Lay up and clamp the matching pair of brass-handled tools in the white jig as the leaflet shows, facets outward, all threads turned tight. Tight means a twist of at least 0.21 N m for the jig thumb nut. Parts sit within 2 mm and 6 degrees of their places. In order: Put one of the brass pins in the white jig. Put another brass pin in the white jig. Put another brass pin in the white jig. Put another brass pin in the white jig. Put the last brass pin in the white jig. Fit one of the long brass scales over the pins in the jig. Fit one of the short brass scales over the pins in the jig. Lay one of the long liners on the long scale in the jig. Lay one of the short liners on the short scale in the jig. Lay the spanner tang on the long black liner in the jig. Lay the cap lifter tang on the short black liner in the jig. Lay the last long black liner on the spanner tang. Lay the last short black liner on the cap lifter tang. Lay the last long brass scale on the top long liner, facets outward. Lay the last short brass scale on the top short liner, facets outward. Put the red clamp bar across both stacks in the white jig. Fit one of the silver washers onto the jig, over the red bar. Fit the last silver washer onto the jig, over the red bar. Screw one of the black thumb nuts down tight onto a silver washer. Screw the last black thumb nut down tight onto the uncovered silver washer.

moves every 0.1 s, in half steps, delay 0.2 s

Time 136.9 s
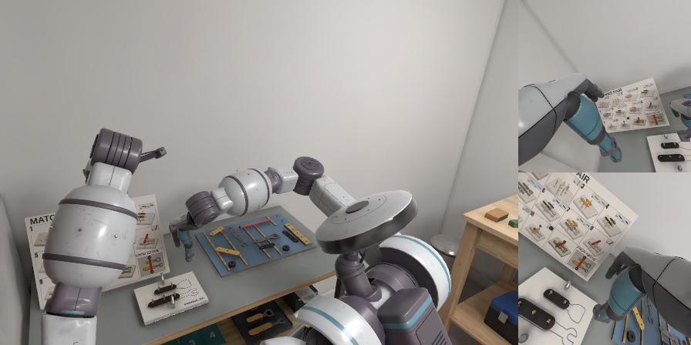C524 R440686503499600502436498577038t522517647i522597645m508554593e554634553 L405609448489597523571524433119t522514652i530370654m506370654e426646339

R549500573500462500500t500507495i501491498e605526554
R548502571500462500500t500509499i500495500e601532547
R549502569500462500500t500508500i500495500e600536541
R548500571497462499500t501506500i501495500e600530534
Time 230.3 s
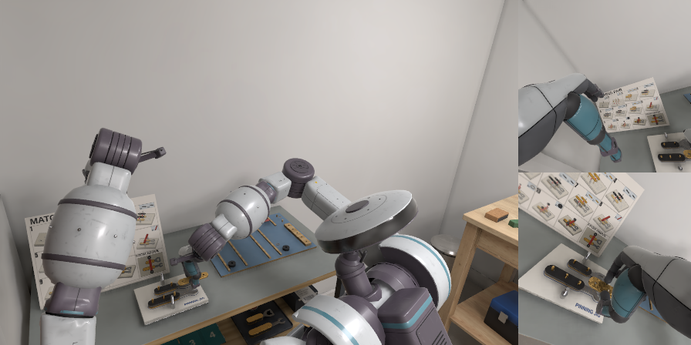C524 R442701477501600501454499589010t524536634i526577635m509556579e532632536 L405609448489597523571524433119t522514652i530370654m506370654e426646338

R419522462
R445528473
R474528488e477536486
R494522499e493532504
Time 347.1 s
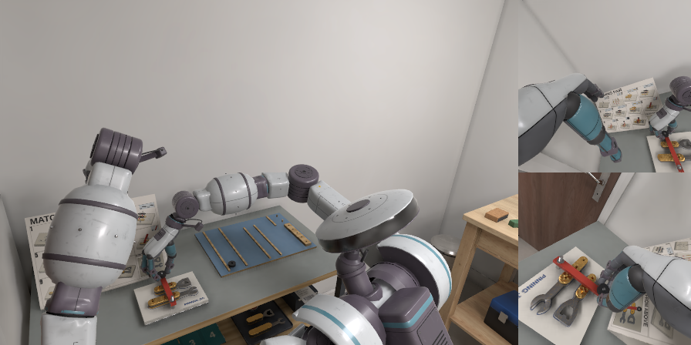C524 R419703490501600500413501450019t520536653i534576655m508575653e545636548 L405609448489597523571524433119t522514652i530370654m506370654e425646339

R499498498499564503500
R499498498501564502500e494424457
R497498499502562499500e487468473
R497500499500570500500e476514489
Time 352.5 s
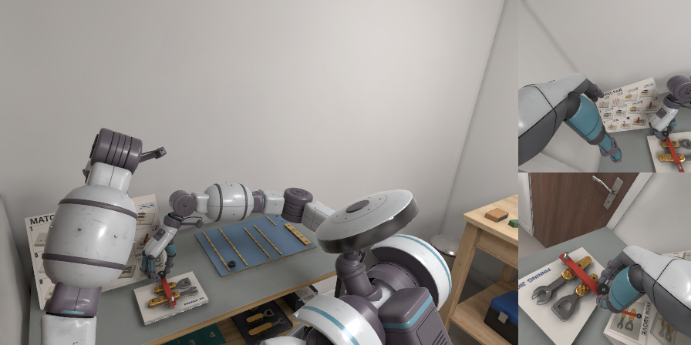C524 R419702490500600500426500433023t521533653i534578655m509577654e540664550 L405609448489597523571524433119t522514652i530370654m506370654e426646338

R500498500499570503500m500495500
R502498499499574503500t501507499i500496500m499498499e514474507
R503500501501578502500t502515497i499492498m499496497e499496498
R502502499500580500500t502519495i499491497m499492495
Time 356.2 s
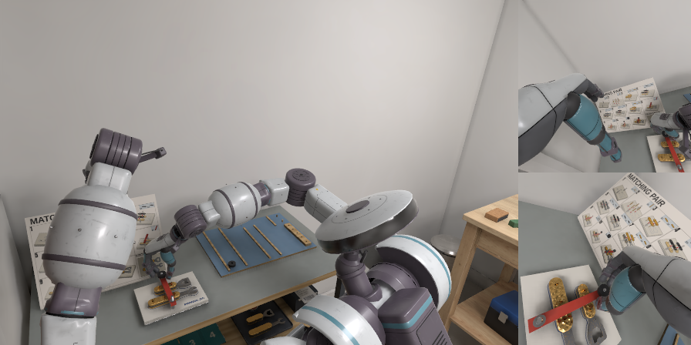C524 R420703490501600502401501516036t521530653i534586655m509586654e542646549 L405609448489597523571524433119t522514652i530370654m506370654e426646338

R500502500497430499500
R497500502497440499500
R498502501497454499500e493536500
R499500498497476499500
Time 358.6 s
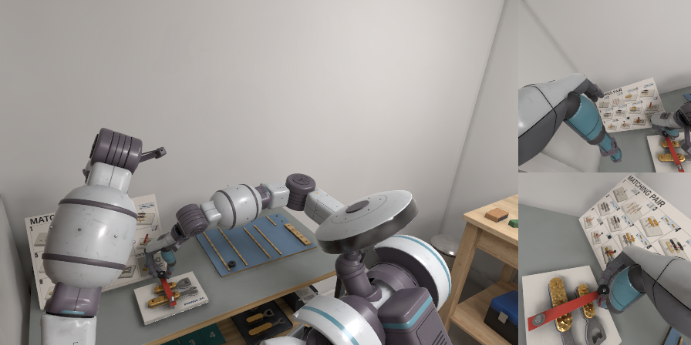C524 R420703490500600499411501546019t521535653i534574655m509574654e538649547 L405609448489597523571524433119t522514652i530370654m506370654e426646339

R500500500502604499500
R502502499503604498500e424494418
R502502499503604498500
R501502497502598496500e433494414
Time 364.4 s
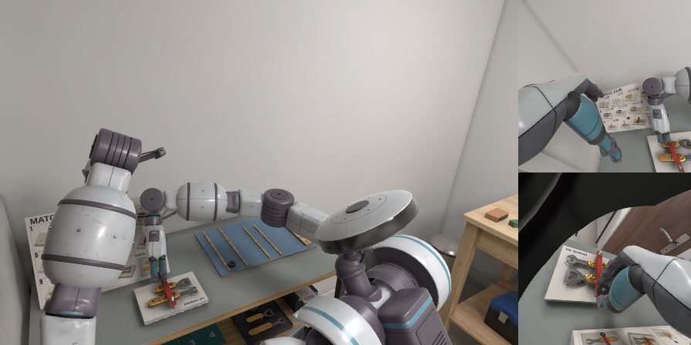C524 R419703490501600501497501400021t521536653i534578654m509575655e526657537 L405609448489597523571524433119t521514652i530370654m506370654e426646339

R502498499497586502500t505531489i498485495m499485493e574448552
R501496497498566504500
R501496497498540504500
hold
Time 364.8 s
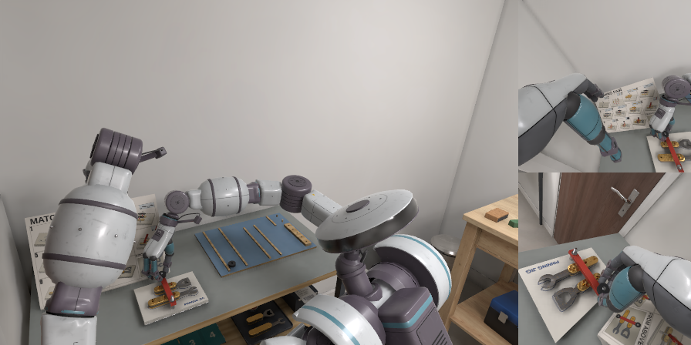C524 R419703490501600501436501423018t520537653i534577654m509575654e540647548 L405609448489597523571524433119t522514652i530370654m506370654e426646338

hold
hold
R500496496500528500500
R500496496500556500500t507532488i497486495e522420493
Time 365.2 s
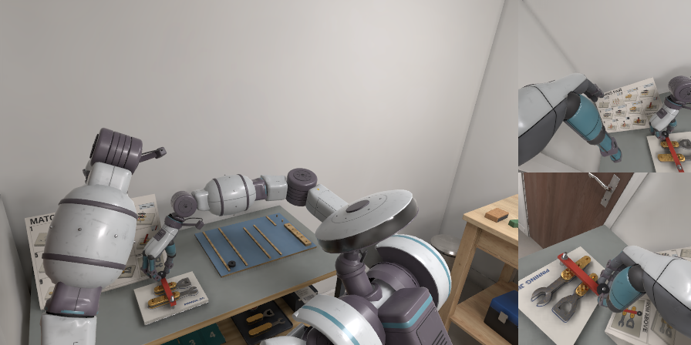C524 R419703490500600500427500431018t519537653i534577654m509574654e542645549 L405609448489597523571524433119t522514652i530370654m506370654e426646339

R500496496501562502500
R501496494499538503500
R498496494499514503500
hold
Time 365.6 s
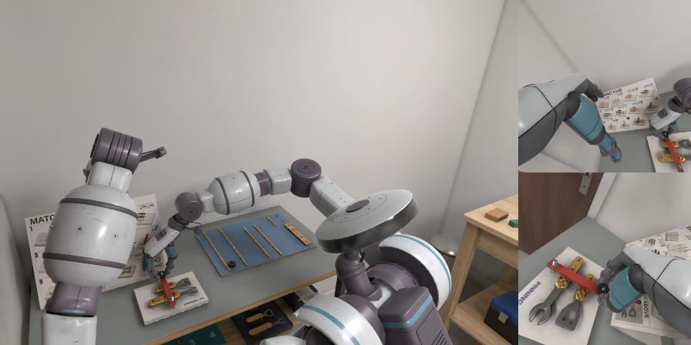C524 R420703490500600500408500461017t518538653i534577654m508573654e546631547 L405609448489597523571524433119t522514652i530370654m506370654e426646339

Rt510532488
R498496494500506500500
R498496494500530500500e501444476
R498496494500552500500
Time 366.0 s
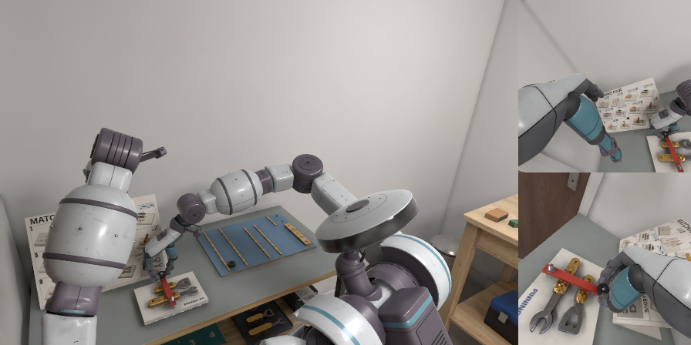C524 R420703490500600500408500462017t519538653i534577654m508573654e546630547 L405609448489597523571524433119t522514652i530370654m506370654e426646339

R498494494501558502500
R497494495501540502500e494450468
Rt511532488i497485495
hold
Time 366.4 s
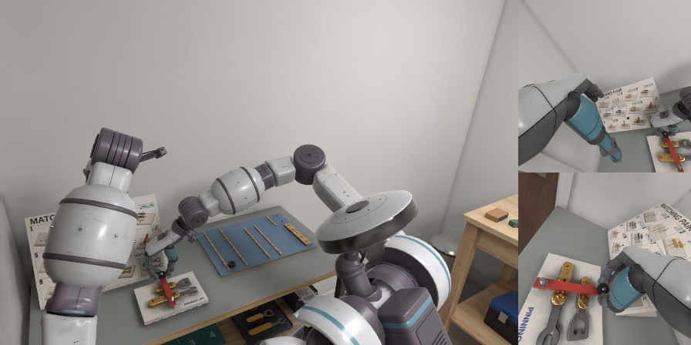C524 R420703491500600500400500494017t518538653i534577654m508573654e546615540 L405609448489597523571524433119t522514652i530370654m506370654e426646339

hold
R497496495500528500500e493504497
R498496497500556500500e482520497
R496496498501552502500t513532488e484524501
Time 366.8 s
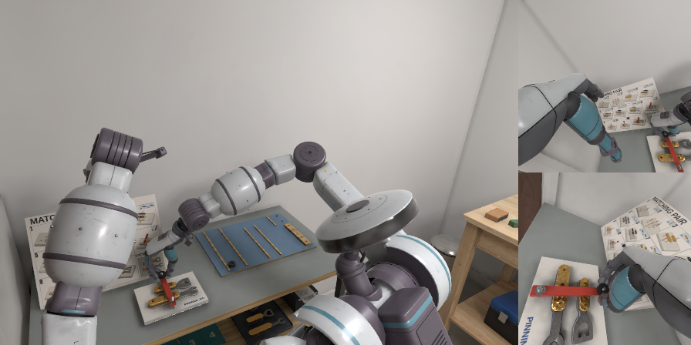C524 R420703491500600500400500499017t518538653i535577654m509573654e545616540 L405609448489597523571524433119t522514652i530370654m506370654e426646339

R495496496501526502500
hold
hold
R496496498501506502500
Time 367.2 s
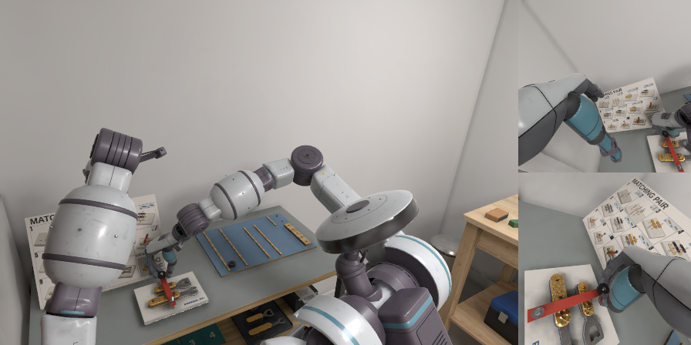C524 R420703491500600500403500526017t518538653i535576654m509573654e543619540 L405609448489597523571524433119t522514652i530370654m506370654e426646339

R496496498500530500500t515533488i496484494e485520498
R494496499500550500500e471544499
R494496499500540500500
Re485516495
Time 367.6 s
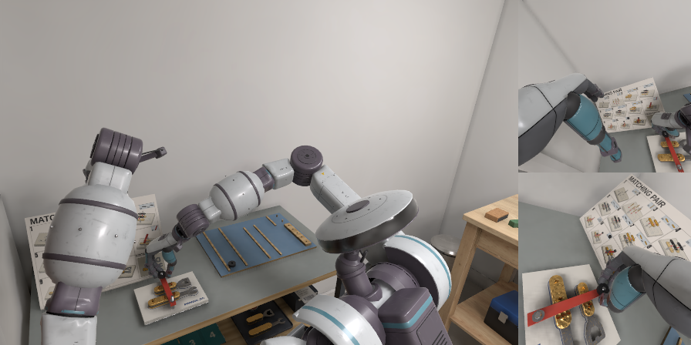C524 R420703490500600500408500538017t518538653i534576654m509573654e541624540 L405609448489597523571524433119t522514652i530370654m506370654e426646338

hold
Rt517533487m499488494
R494496499501506502500
R494498499501522502500
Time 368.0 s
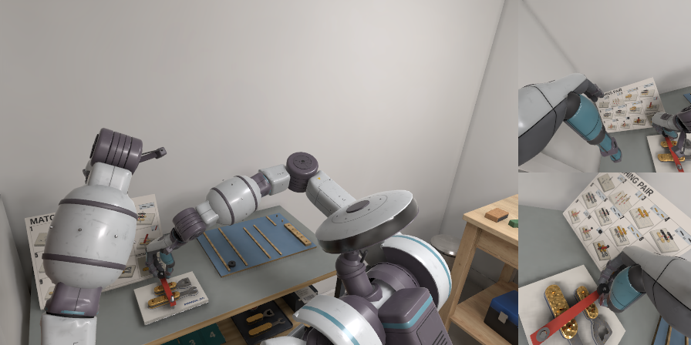C524 R420703490500600500412500548017t517537653i534576654m509573654e539626540 L405609448489597523571524433119t522514652i530370654m506370654e426646339

R494498499500536500500e477484472
R494496499500530500500
hold
hold
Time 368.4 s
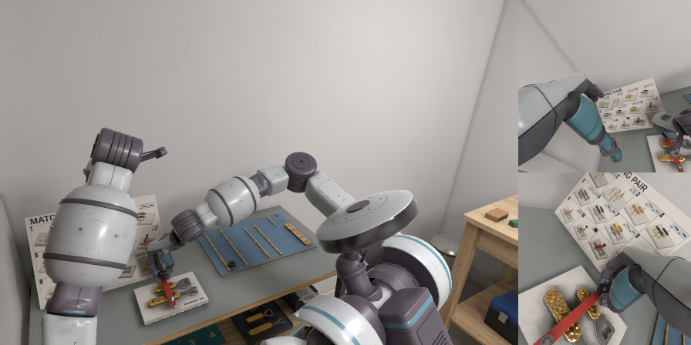C524 R420703490500600499421500561017t522538653i534576654m508574654e536624537 L405609448489597523571524433119t522514652i530370654m506370654e426646339

hold
Rt505517495i498492497m500493497
Rt499500500i500499500m500499500
Rt500499500i500501500m500501500
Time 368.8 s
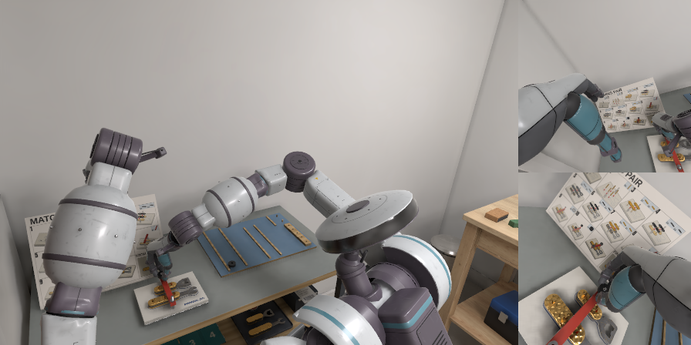C524 R420703490500600500422500563017t524538653i534576654m508574654e536624536 L405609448489597523571524433119t522514652i530370654m506370654e426646339

hold
Rt501501500i500501500m500501500
Ri500501500m500501500
R500500500t501498499i500505500m500506500
Rt500495499i500509500m501510500
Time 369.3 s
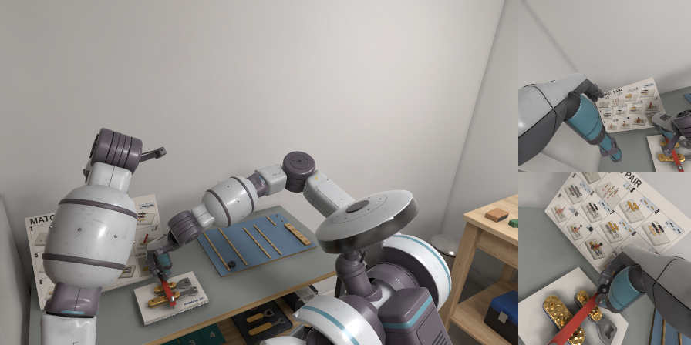C524 R420703490500600500423500564023t523534654i534577654m508576654e536624536 L405609448489597523571524433119t522514652i530370654m506370654e426646339

Rt499495499i500507500
Rt498498500
hold
hold
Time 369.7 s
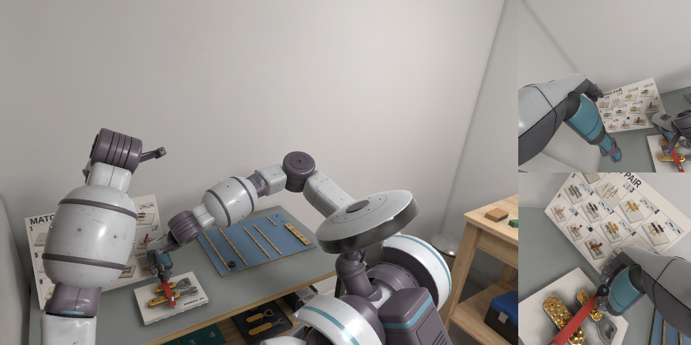C524 R420703490500600500423500564036t522529653i534585654m509586654e536624536 L405609448489597523571524433119t522514652i530370654m506370654e426646339

R500490500
R501472502
R518456510500506500500e518494513
R548452524500514500500e538500533
R574462538500522500500
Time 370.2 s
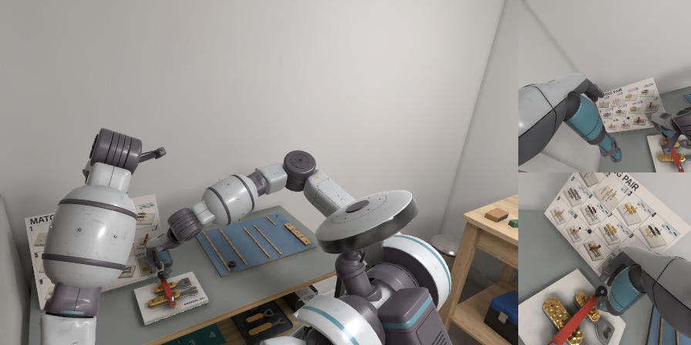C524 R421698491500600500424500565036t522530653i534586654m509586654e538623537 L405609448489597523571524433119t522514652i530370654m506370654e426646339

R590478547500524500500
R596492550499526498500e568482540
R599500551499526498500e570480536
R599502551501526497500e571480533
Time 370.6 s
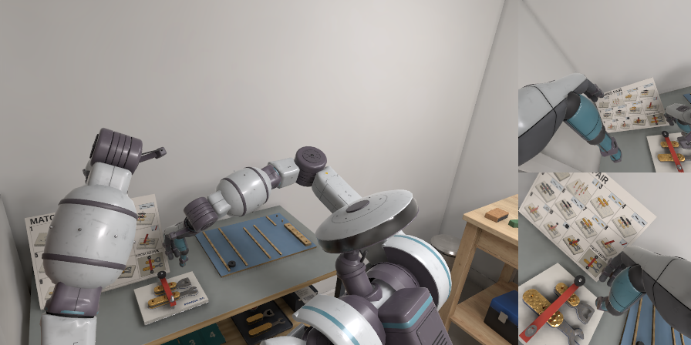C524 R438692500499600500436499577036t522530653i534586654m509586654e550621546 L405609448489597523571524433119t522514652i530370654m506370654e426646339

R599502551501526497500e571488533
R599502551501528497500e574490534
R600504552499528498500e574494531
R593518550499526498500e568502528
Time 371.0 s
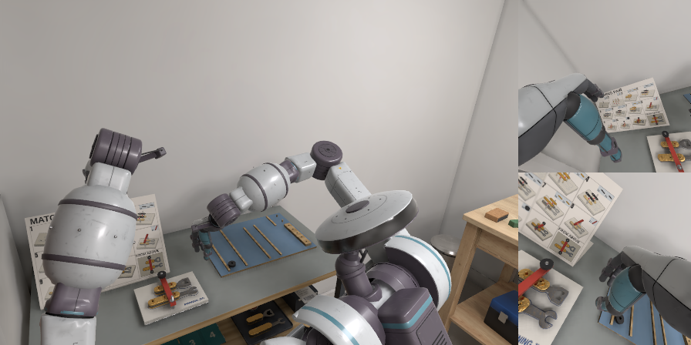C524 R459693511499600500452499588036t522530653i534586654m509586654e566618553 L405609448489597523571524433119t522514652i530370654m506370654e426646339

R586542545500526496500e555512527
R565560535500522496500
R535568518501514497500
R513560506
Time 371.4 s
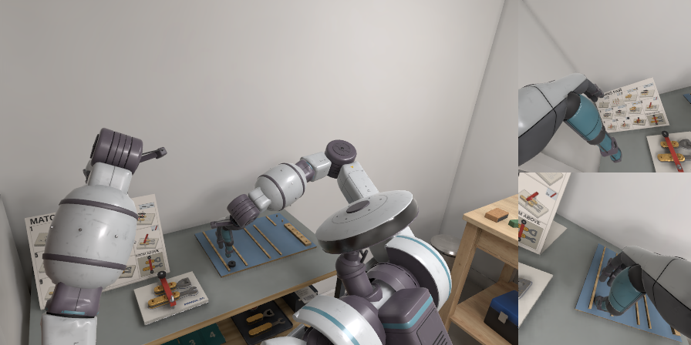C524 R476699520499600500468500595036t522530653i534586654m509586654e578620559 L405609448489597523571524433119t522514652i530370654m506370654e426646339

R502540499
R499518498e492502498
R500506500500502500500
hold
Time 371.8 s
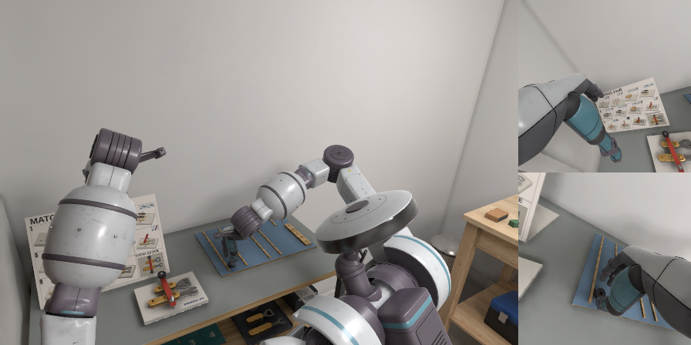C524 R478709521500600500470500596036t522530653i534586654m509586654e576625560 L405609448489597523571524433119t522514652i530370654m506370654e426646339

hold
hold
R501512502
R504524502501502497500
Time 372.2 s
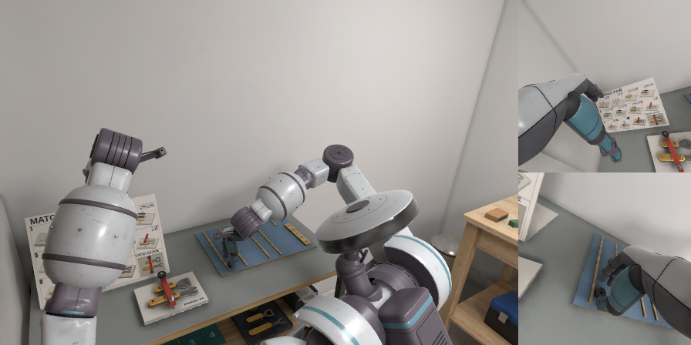C524 R478709521500600500471500596036t522530653i534586654m509586654e576624560 L405609448489597523571524433119t522514652i530370654m506370654e426646339

R504528502
R501522502
R500514500
hold
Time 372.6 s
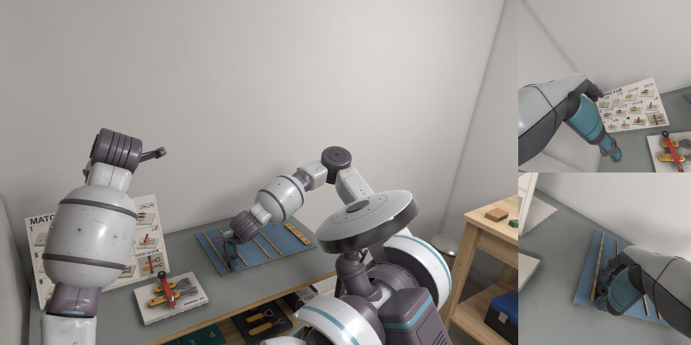C524 R479713521501600500472500596036t522530653i534586654m509586654e575627561 L405609448489597523571524433119t522514652i530370654m506370654e426646339

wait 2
Rt500501500m501499500
Rt500505500i499497500m501496500
hold
R501502502i500497500m500496500
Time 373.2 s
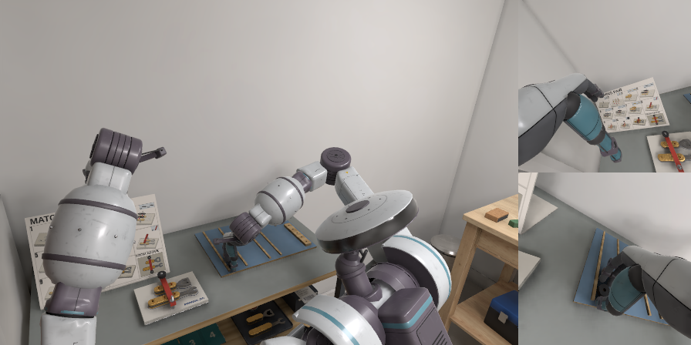C524 R479714521501600500472500596034t522531653i534585654m509584654e575627561 L405609448489597523571524433119t522514652i530370654m506370654e426646339

Rt500503500i500497500m500496500
Rt499503500m500496500
Rt499503500i500497500m500495500
Rt499499500i500497500m499500500
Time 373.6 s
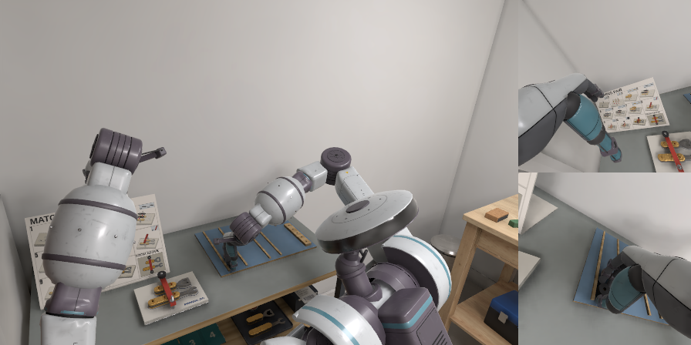C524 R479714521501600500472500596025t522535653i534581654m509579654e575628561 L405609448489597523571524433119t522514652i530370654m506370654e426646339

Ri500497501
Ri500497501m500501500
Rt500504500i500500499m500498500
Rt501511498i499498499m500495499
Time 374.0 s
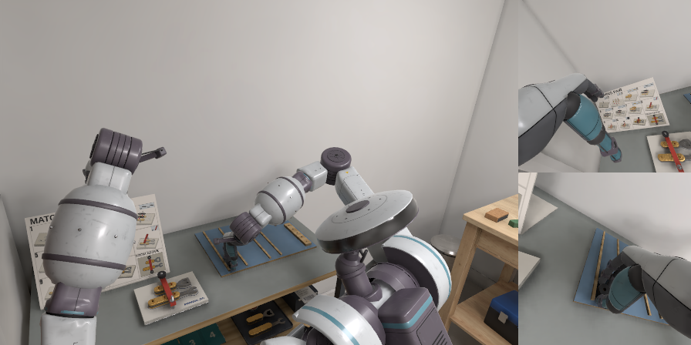C524 R479714521501600500472500596025t521534653i534578655m509579654e575627561 L405609448489597523571524433119t522514652i530370654m506370654e426646339

Rt502517496i499495498m500492497
Rt502517495i499493498m500492497
Rt501517495i499491497m499491496
R500494500
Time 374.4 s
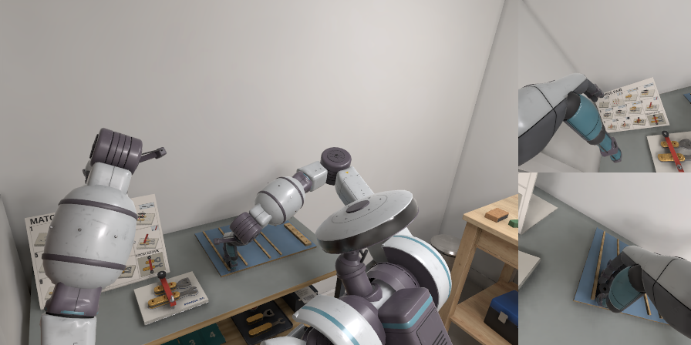C524 R479714521501600500472500596021t522537653i533578654m509578654e575628561 L405609448489597523571524433119t522514652i530370654m506370654e426646339

R500484500
R498474501i499492498m500491497e503482493
R498470501e505478492
R500480500
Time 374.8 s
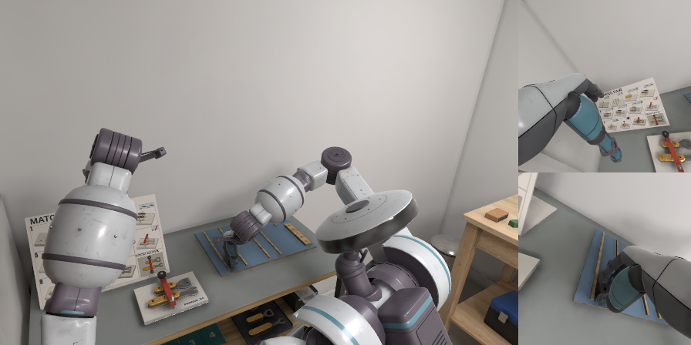C524 R479711521501600500472500596020t522537653i534578654m509578654e576626561 L405609448489597523571524433119t522514652i530370654m506370654e426646339

R502492499
R500500500
hold
hold
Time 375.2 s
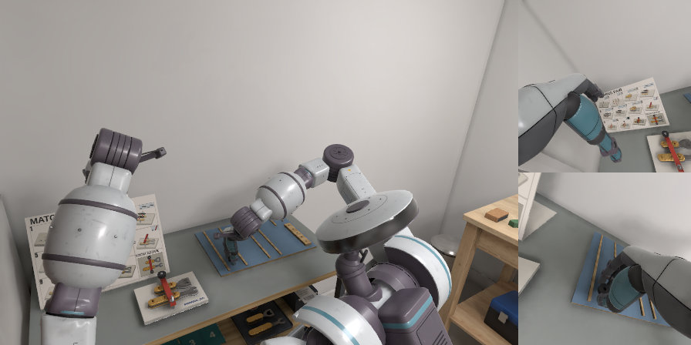C524 R479708521501600500472500596020t522537653i534578654m509578654e576624560 L405609448489597523571524433119t522514652i530370654m506370654e426646339

hold
R500480500
R500460500500498500500
R500452500500486500500
R501456497500472500500
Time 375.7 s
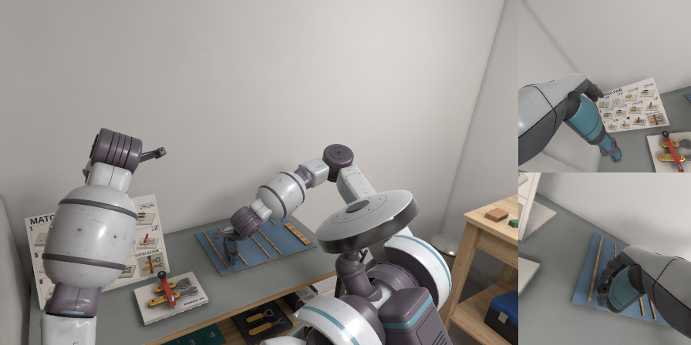C524 R478706521501600500472500596020t522537653i534578654m509578654e578622560 L405609448489597523571524433119t522514652i530370654m506370654e426646339

R498458497500464500500e542514518
R495462496500462500500e540526522
R491466489500462500500
R486468483501462502500
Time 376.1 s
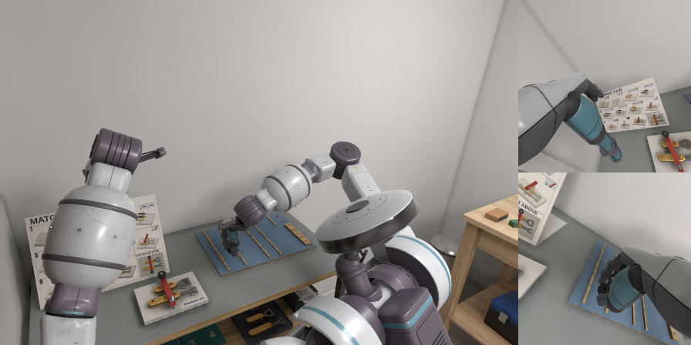C524 R478696520501600501453500588020t522537653i534578654m509578654e585624563 L405609448489597523571524433119t522514652i530370654m506370654e426646338

R482474476499462503500
R480480472498462501500
R477486472498460501500e507506503
R476492470500460500500e501504502
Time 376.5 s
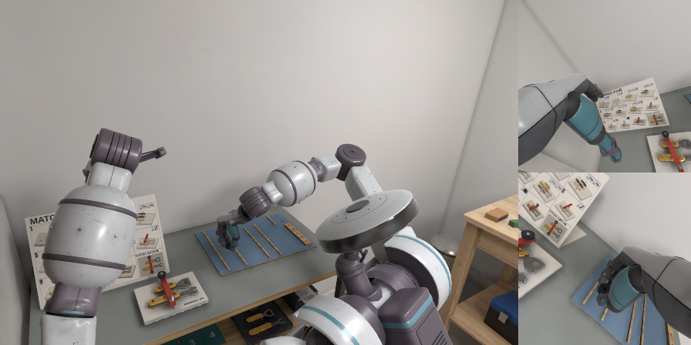C524 R475690516500600501430499572020t522537653i534578654m509578654e589625564 L405609448489597523571524433119t522514652i530370654m506370654e426646338

R477494467500462500500
R476496466498462501500
R475498468498462501500
R476500470498462501500
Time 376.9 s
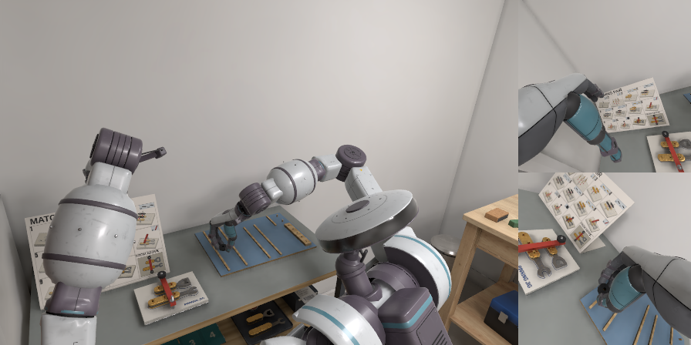C524 R470688510500600502413500549020t522537653i534578654m509578654e588627564 L405609448489597523571524433119t522514652i530370654m506370654e426646339

R475502468498462501500e489514502
R475500468498462501500e486512500
R475500468498462501500e484516501
R475500468498462501500e483522504
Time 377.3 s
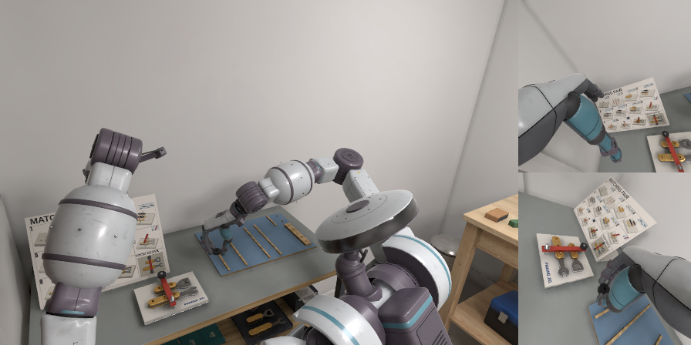C524 R465688503500600501403500522020t522537653i534578654m509578654e585630565 L405609448489597523571524433119t522514652i530370654m506370654e426646339

R475502468498460501500e478518500
R475500468498460501500e476520499
R475502468500462500500e474522500
R475502468501462502500e471526499
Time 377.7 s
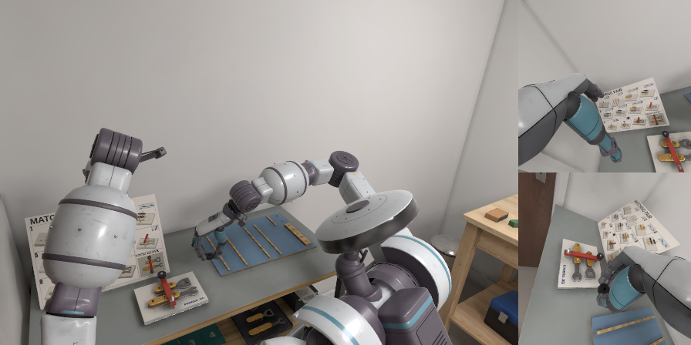C524 R460688496499600501400499493020t522537653i534578654m509578654e580633565 L405609448489597523571524433119t522514652i530370654m506370654e426646339

R474500467499462503500e466524495
R477502467498462501500
R475500468500462500500
R475500468500462500500
